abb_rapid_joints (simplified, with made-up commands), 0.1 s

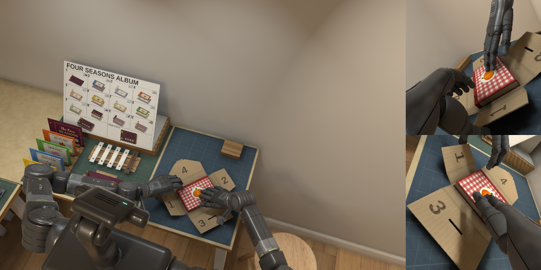R joints 35 45 -53 99 68 -61 -29, 417 -171 18, -3 -9 -100, 39 92 -10, 30, tips 56 104 75, 26 143 97, 4 154 100, -18 145 97, -40 122 86. L joints 47 43 -88 114 -5 -39 67, 408 32 46, 29 -23 -93, -72 58 -37, 76, tips 15 -1 124, 21 -92 125, 4 -92 125, -12 -92 122, -28 -93 108. Torso joints 354. Camera -206 -307 1473, 54 19 -82, 35 -94 2
T_ROB_R: MoveAbsJ [35.2,44.9,-52.6,98.9,68.1,-60.6,-29.3], v10, fine, tool0;
T_ROB_R: g_MoveTo 29.9;
T_ROB_R: Set_thumb [55.7,103.9,74.5];
T_ROB_R: Set_index [26.4,143.1,96.8];
T_ROB_R: Set_middle [3.7,154.4,100.5];
T_ROB_R: Set_ring [-17.5,144.9,97.4];
T_ROB_R: Set_little [-40.0,122.4,85.6];
T_ROB_L: MoveAbsJ [46.8,42.7,-88.1,114.4,-4.7,-39.2,67.3], v10, fine, tool0;
T_ROB_L: g_MoveTo 75.6;
T_ROB_L: Set_thumb [15.1,-1.3,124.1];
T_ROB_L: Set_index [21.0,-91.9,125.1];
T_ROB_L: Set_middle [4.1,-92.0,125.3];
T_ROB_L: Set_ring [-12.4,-92.4,121.6];
T_ROB_L: Set_little [-27.9,-93.5,107.6];
Set_torso [354.0];

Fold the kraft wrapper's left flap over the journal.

T_ROB_R: MoveAbsJ [35.4,44.7,-52.8,98.8,67.9,-61.0,-29.1], v20, fine, tool0;
T_ROB_R: g_MoveTo 29.3;
T_ROB_R: Set_thumb [55.8,104.2,74.6];
T_ROB_R: Set_index [26.4,143.2,96.7];
T_ROB_R: Set_middle [3.9,153.3,101.9];
T_ROB_R: Set_ring [-17.7,144.8,97.3];
T_ROB_R: Set_little [-40.1,122.4,85.5];
T_ROB_L: MoveAbsJ [51.6,41.1,-88.1,114.7,1.6,-41.3,65.0], v200, fine, tool0;
T_ROB_L: g_MoveTo 74.8;
T_ROB_L: Set_thumb [15.3,-2.2,124.2];
T_ROB_L: Set_index [21.0,-91.9,125.0];
T_ROB_L: Set_middle [4.1,-92.2,125.3];
T_ROB_L: Set_ring [-12.5,-93.0,121.6];
T_ROB_L: Set_little [-27.2,-93.7,107.1];
